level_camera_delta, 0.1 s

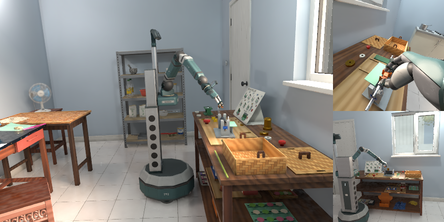R 381 332 1766, 47 88 0, -1 1 -100, 21, tips 15 29 124, 24 64 126, 6 65 125. Base. Camera 543, -1 20 98, 100 5 0

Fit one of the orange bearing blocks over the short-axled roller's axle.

R500500436499506500485t501513497i499492498m500494498 B500500500
